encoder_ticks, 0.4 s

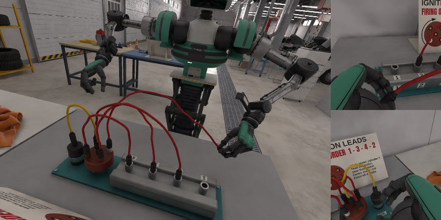R joints 25 95 -42 122 38 -30 114, 486 -334 257, 40 53 -75, 80 -61 0, 25, tips 15 27 124, 24 67 126, 6 67 125, -10 40 66, -21 39 60. L joints 45 69 -73 110 35 -25 90, 487 193 133, 13 -59 -80, -98 -20 -1, 12, tips 16 -34 124, 24 -62 125, 5 -61 125, -10 -43 56, -22 -42 51. Torso joints 361. Base. Camera 992 69 523, -86 -19 -48, -28 95 11
2334,3130,1568,3437,2485,1710,3343,25,15,27,124,24,67,126,6,67,125,-10,40,66,-21,39,60,2562,2839,1222,3303,2442,1769,3068,12,16,-34,124,24,-62,125,5,-61,125,-10,-43,56,-22,-42,51,361,0,0,2048

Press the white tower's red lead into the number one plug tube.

2334,3129,1567,3436,2484,1710,3343,25,16,27,124,24,67,126,6,67,126,-10,40,66,-21,39,59,2490,2733,1341,3182,2341,1844,3245,0,18,-64,110,21,-48,120,6,-46,117,-10,-44,56,-22,-42,51,361,0,0,2048
